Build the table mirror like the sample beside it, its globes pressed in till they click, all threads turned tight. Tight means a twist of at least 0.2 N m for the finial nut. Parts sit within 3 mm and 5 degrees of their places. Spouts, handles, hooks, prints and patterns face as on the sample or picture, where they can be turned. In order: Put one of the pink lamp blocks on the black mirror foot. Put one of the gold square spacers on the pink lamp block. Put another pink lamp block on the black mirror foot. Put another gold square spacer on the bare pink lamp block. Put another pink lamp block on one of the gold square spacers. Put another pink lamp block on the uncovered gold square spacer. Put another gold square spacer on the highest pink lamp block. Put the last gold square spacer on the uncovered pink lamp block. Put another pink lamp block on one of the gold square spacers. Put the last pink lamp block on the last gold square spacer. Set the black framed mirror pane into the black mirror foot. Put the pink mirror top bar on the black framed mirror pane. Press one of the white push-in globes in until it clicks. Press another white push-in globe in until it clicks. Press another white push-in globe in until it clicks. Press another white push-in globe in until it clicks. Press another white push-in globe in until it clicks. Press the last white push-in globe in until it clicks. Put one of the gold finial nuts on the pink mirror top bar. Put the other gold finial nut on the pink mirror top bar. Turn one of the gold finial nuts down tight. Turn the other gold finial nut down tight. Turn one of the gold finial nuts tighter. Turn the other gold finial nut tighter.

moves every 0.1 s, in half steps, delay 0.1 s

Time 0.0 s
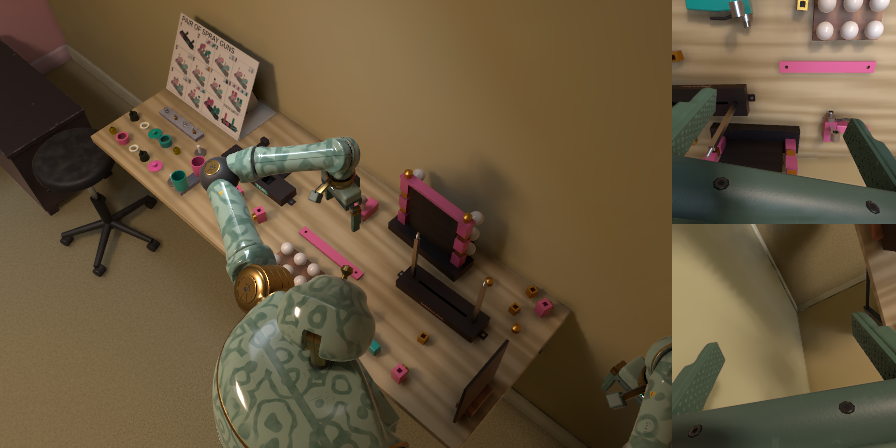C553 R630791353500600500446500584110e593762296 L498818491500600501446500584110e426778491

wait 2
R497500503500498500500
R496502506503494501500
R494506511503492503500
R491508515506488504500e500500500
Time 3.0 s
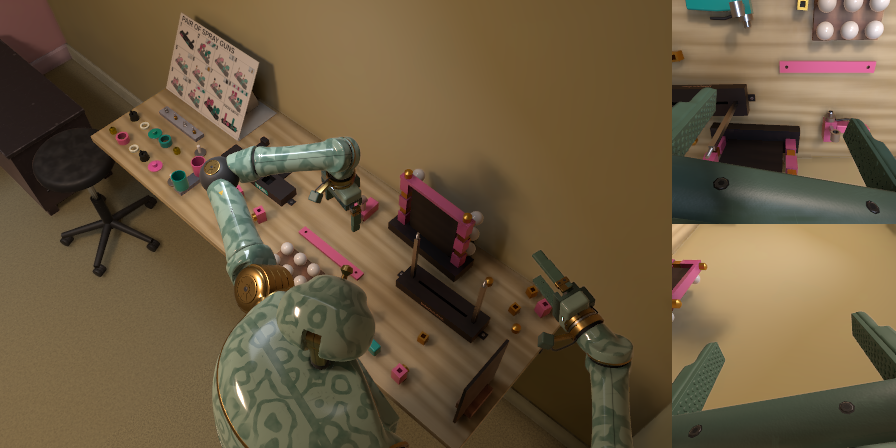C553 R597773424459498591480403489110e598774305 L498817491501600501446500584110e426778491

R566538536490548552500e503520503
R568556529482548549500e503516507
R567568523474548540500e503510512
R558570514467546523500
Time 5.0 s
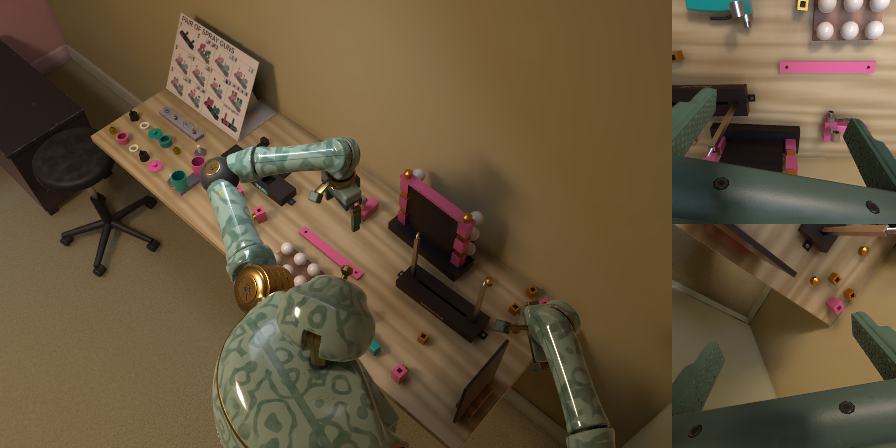C553 R599820403505596529485472595110e599776315 L498818491500600500446500584110e426778491

R476494456473468499500e500496509
R480494461478470499500e500498509
R484494468480472500500e500496509
R486494473483474501500e500496509
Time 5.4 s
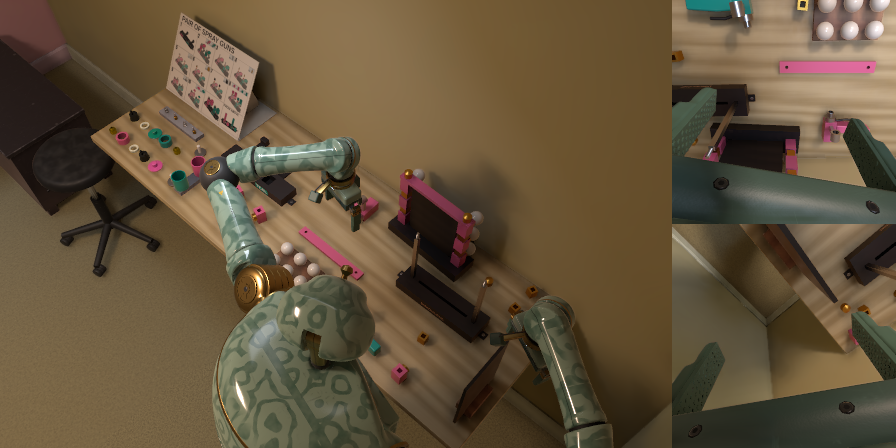C553 R594818394501599512463490592110e599776316 L498817491501600501446500584110e426778491

R490494476485478500500e500498504
R492494482489482500500e500498504
R494496485491486500500e500498504
R496498491494492501500e500498500
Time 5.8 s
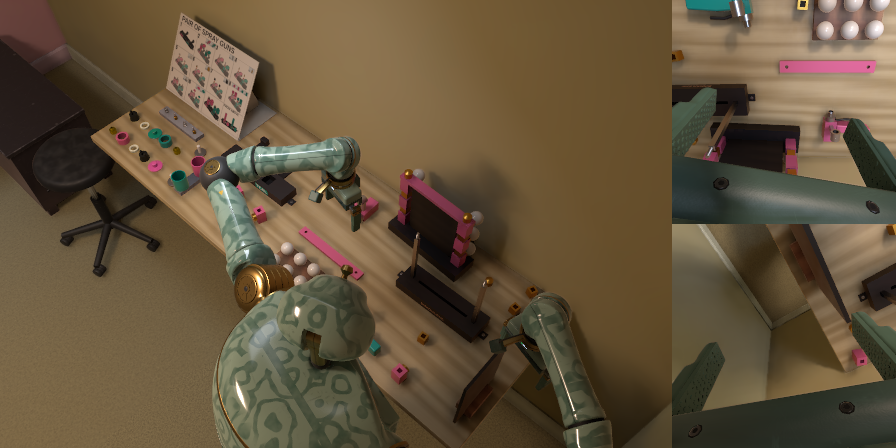C553 R592818389500600502449498586110e599775317 L498818491500600500446500584110e426778491

R500496496497496499500
hold
hold
R499500498
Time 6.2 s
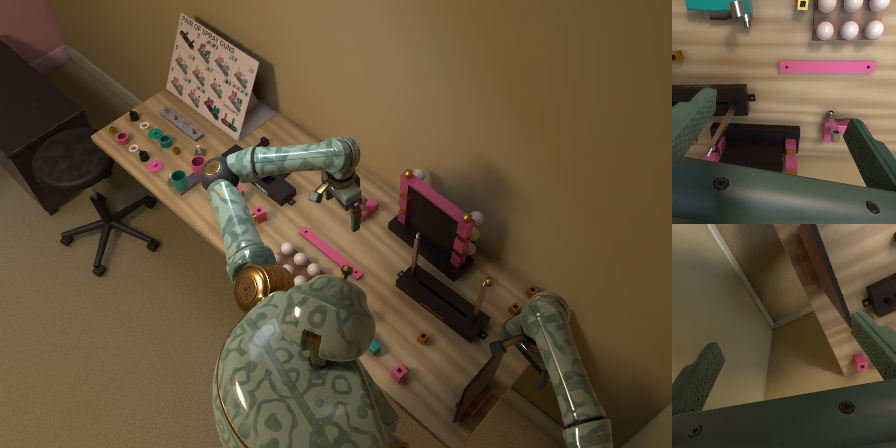C553 R592817389500600500446500584110e599774317 L498817491500600500446500584110e426778491

hold
L497500503
L494508520500506500500
L485516541500512500500
L469528559500516500500
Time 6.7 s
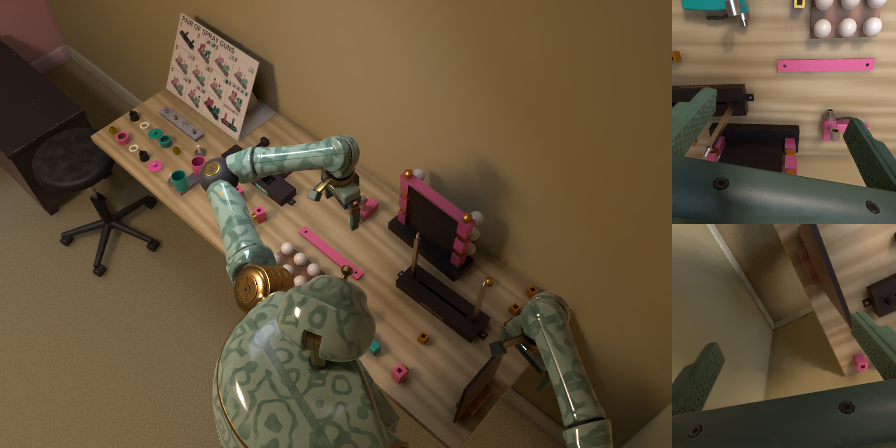C553 R592817388500600500447500585110e599774317 L497819494501600500448500586110e426779490

L452536569500520500490
L434544568500522500500
L425546564500524500486
L420550557503524501500
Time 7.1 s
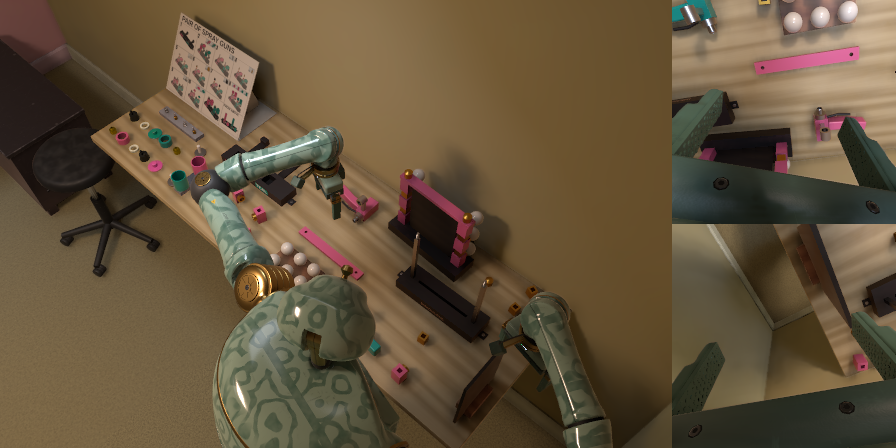C553 R592817389500600500447500585110e599774317 L486827508501600500461501592087e419786488

L419552553503524501487e457556467
L418554552500524500500
L419554549500524500486
L415558546501524502500
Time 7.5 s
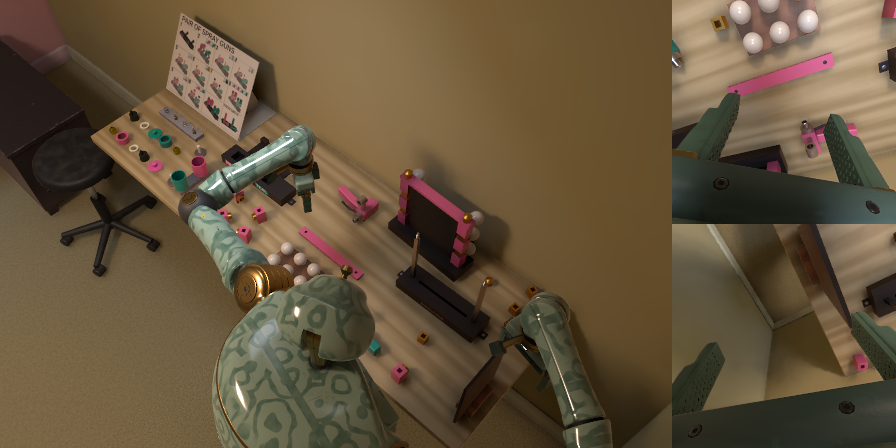C553 R592817388500600500447500585110e599774317 L470837520501600500478501598060e411797481

L416560543501524502491
L418562538500524500500
L418564536502524499500e490554472
L419568534503524501500
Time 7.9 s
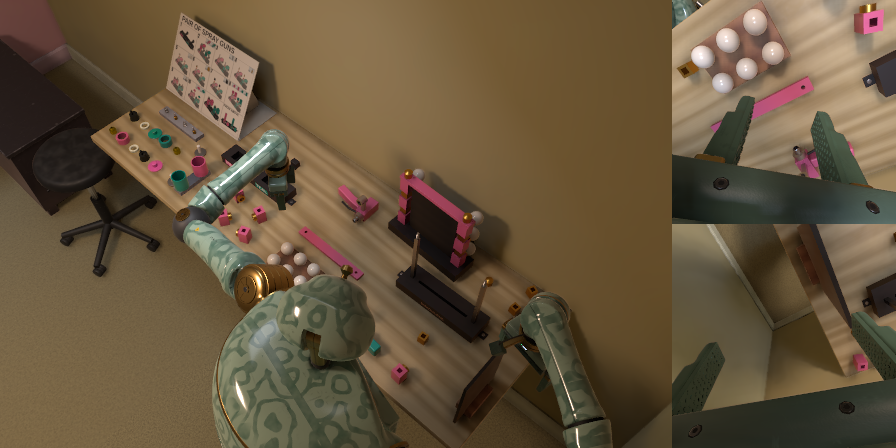C553 R592817388500600500447500585110e599774317 L453850529501600499495501600050e406806475

L422572530501524502500e495538478
L424574527500524500500
L427578523502524499500
L433582516502524499500
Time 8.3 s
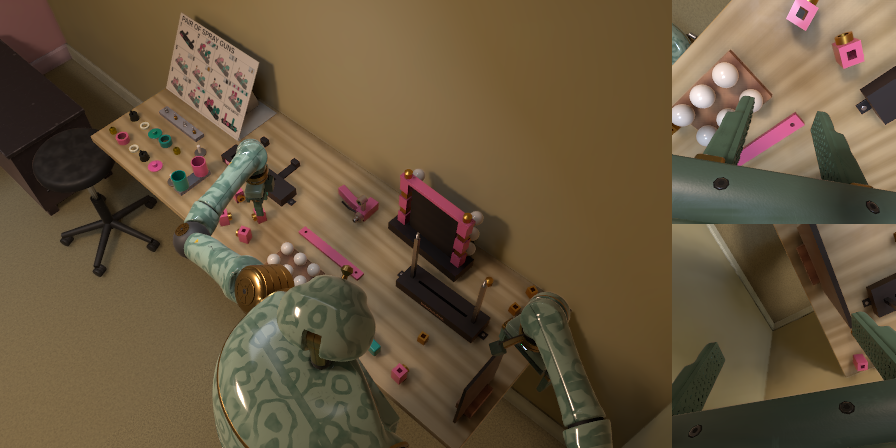C553 R592817388500600500447500585110e599774317 L436865536501600499512501599050e405814471

L435588511503524501500e512544484
L443590504503522501500e516548482
L453590497500522500500
L464578494500520500500
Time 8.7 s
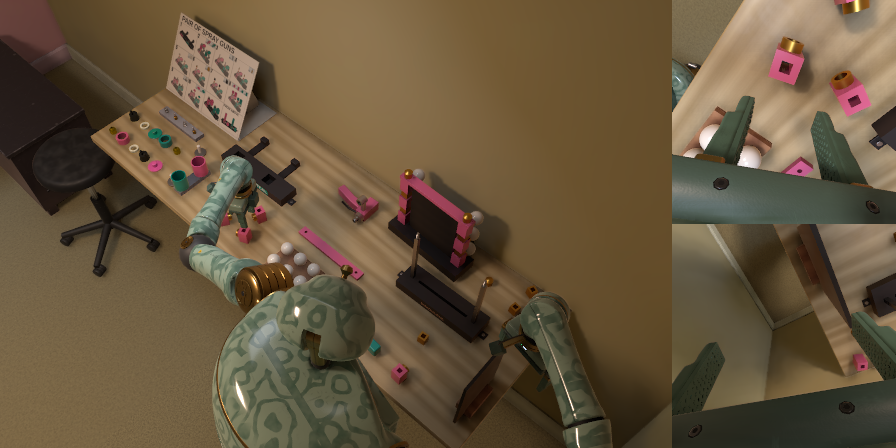C553 R592817389500600500447500585110e599774317 L423884538501600500528500596050e407823467

L475562493503516501500
L487534495
hold
hold
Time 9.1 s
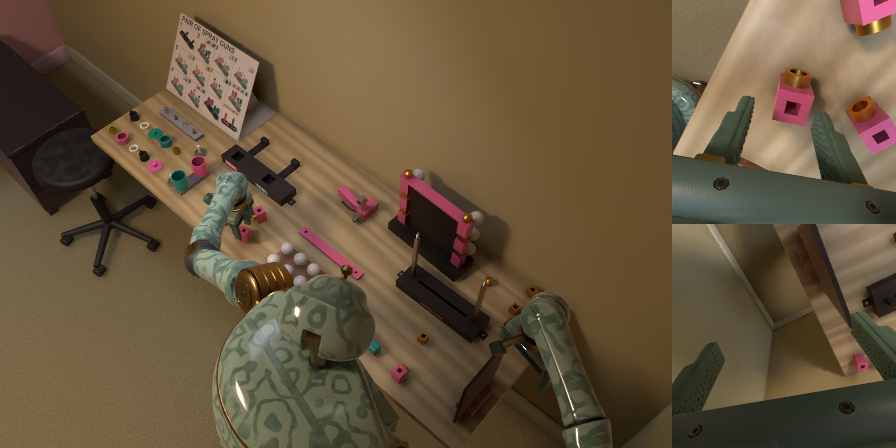C553 R592817388500600500447500585110e599774317 L419894537500600500537500593050e409828465

hold
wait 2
L500508504
L500518509502500499500
L500530511
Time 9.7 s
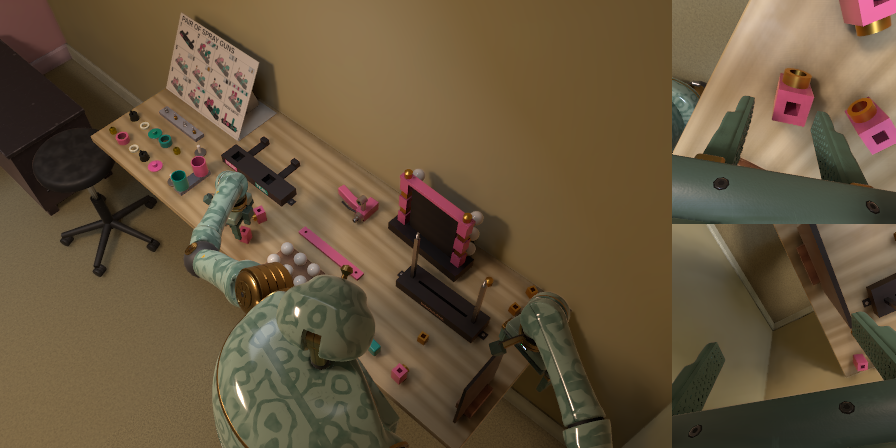C553 R592817388500600500447500585110e599774317 L419895537500600500537500593050e410828466

L501536506
L501536502
L500530500
L500516500
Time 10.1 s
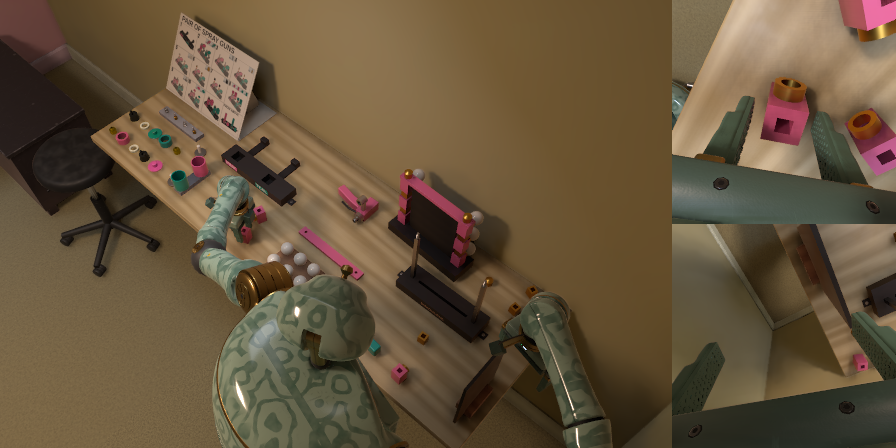C553 R592817389500600500447500585110e599774317 L419902539500600501537499593050e414830467

L500504500
hold
L499500498500500500460
L500498500500500500460
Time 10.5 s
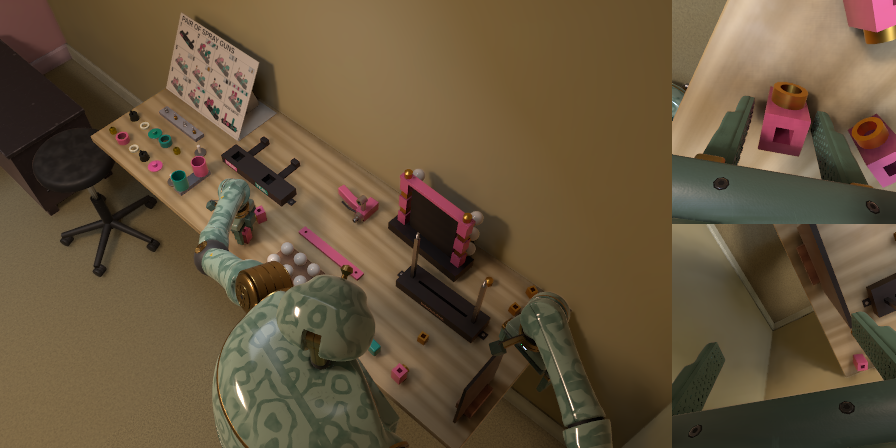C553 R592817388500600500447500585110e599774317 L419904539500600501537499593050e415831468

L500498500500500500467
hold
L500496500
L502480499502498499500
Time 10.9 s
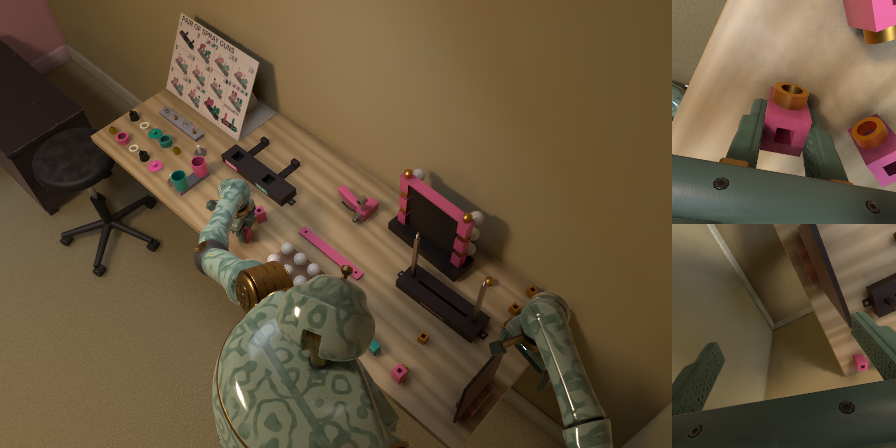C553 R592817388500600500447500585110e599774317 L419904539500600501537499593030e415831468

L504460498
L510438493500494500500e475488487
L523420488498490501500e472484486
L539412480498486501500e470480487
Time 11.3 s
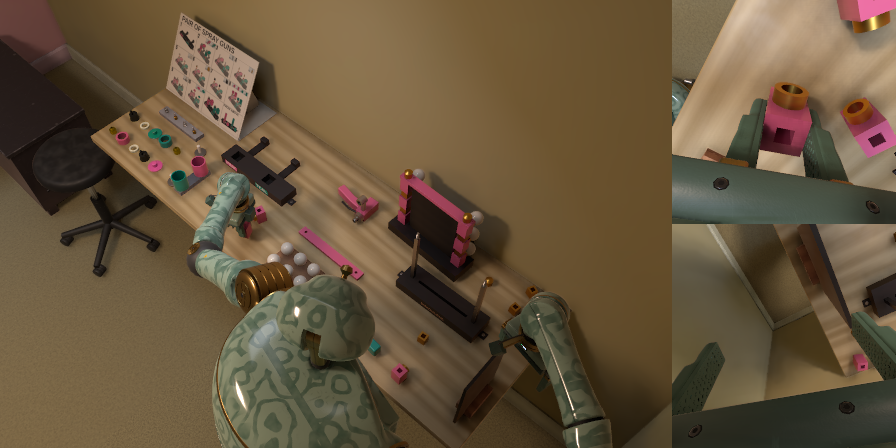C553 R592817388500600500447500585110e599774317 L421894538500600502534498594030e411829466

L556414473499482498500e472476491
L569420467499480498500e476474495
L577428462497480499500e482470504
L586438458497482499500e488468512
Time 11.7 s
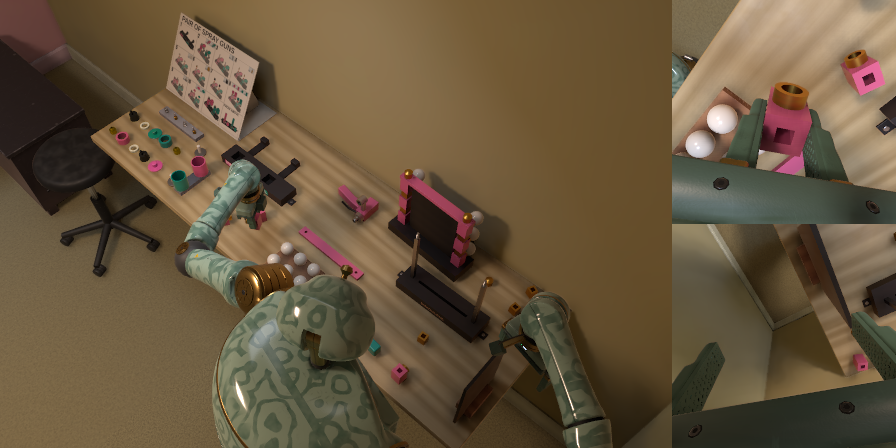C553 R592817388500600500447500585110e599774317 L433877532501600503522497598030e405824463

L591442458497482499500e493464518
L592448455497480499500e499460527
L594450454497480499500e503456531
L594454454499480498500e509444540
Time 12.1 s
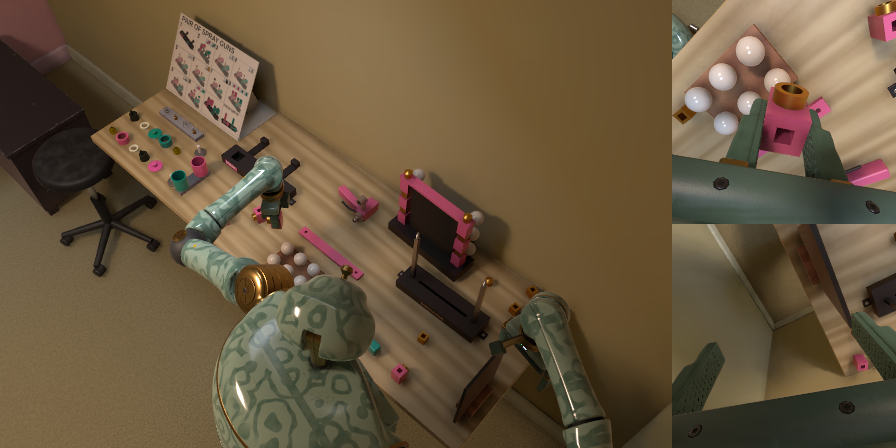C553 R592817388500600500447500585110e599774317 L452866522500600502508498600030e403817467

L594454456499480498500e516422550
L596458455500480500500e524412555
L597460453499480498500e540414557
L599462452499480498500e550424554
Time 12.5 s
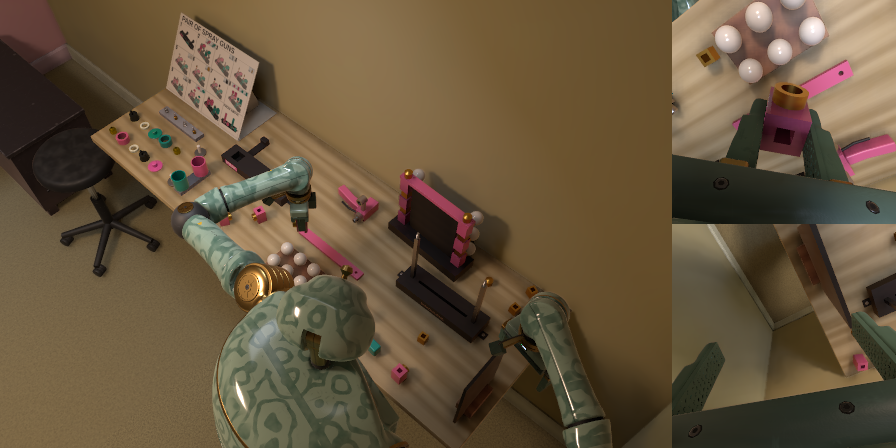C553 R592817388500600500447500585110e599774317 L471857513500600502495498600030e406802476

L599464452499482498500e564436555
L602468453499482498500
L602468453497480499500
L602468453499480498500
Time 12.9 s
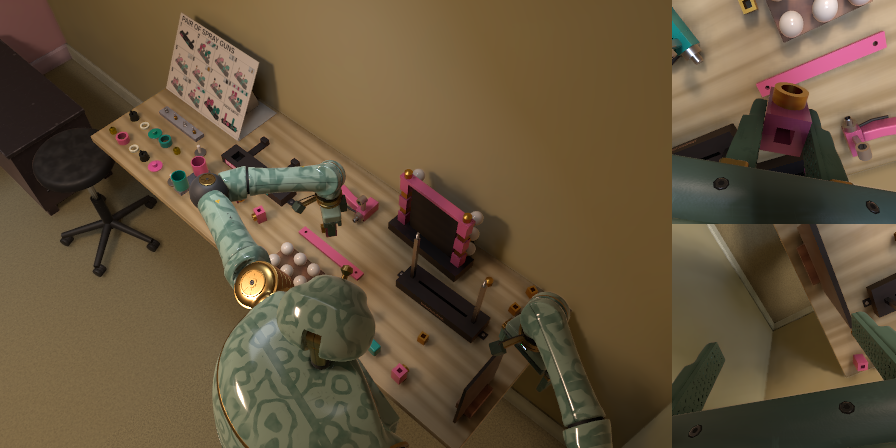C553 R592817388500600500447500585110e599774317 L492850502500600501481499598030e418788487

L602470453499480498500
L601472451499482498500e596450525
L602472453499480498500
L602474453502480499500
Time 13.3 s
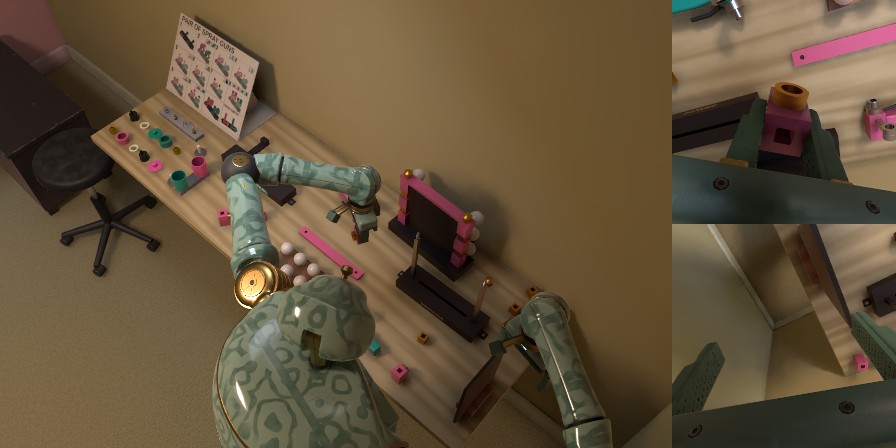C553 R592817389500600500447500585110e599774317 L513845492500600500468500595030e438779495

L602476453499480498500
L603476452499482498500
L603478452499482498500
L603480452501480497500
